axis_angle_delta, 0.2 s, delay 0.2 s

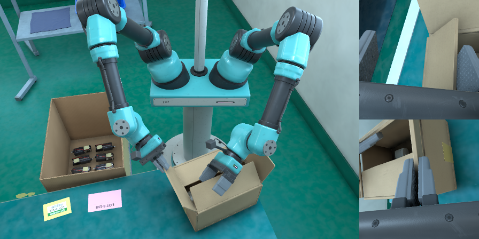R 642 -137 216, 55 63 -56, 37 -78 -51, 4. L 714 18 231, 67 -61 -42, -71 -35 -61, 94. Camera 1226 -61 1119, -66 -2 -75, -2 100 -2

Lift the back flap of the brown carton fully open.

right position: -0.1 -0.1 -0.2; rotation: -0.90 0.00 0.45 0.6; gripper: 0.0
left position: 4.8 2.3 2.3; rotation: -0.40 0.91 0.04 6.6
